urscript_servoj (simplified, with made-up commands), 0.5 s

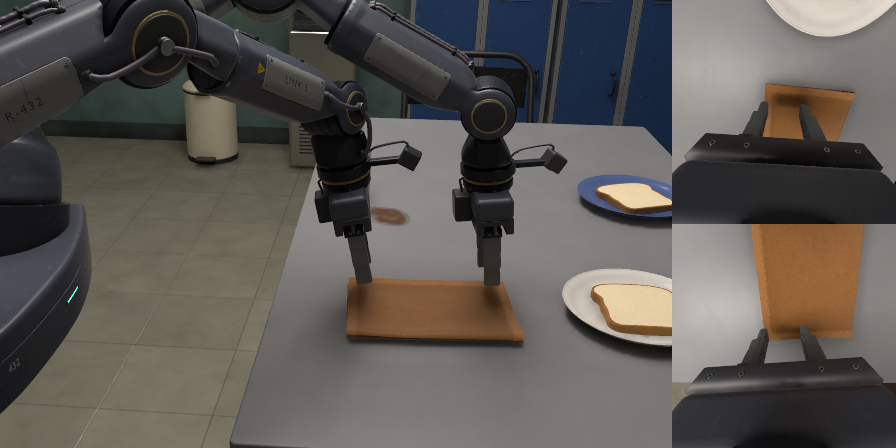R joints -48 88 -3 43 -22 57 55, 497 264 51, 20 2 -98, 7 -100 0, 45. L joints 7 66 -2 50 -22 56 6, 668 276 51, 10 0 -100, 7 -100 0, 45. Torso joints 487. Camera 531 -668 532, -7 91 -41, 100 8 1
right: servoj([-0.8378, 1.5336, -0.0444, 0.7509, -0.3888, 1.0022, 0.9646])
right: rq_move(150)
left: servoj([0.1231, 1.1601, -0.0269, 0.8791, -0.3780, 0.9832, 0.1100])
left: rq_move(152)
set_torso([0.487])

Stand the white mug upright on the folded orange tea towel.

right: servoj([-0.8642, 1.4842, -0.0331, 0.6860, -0.3723, 1.1198, 0.9443])
left: servoj([0.1124, 1.0751, -0.0208, 0.8728, -0.3655, 1.0743, 0.0846])
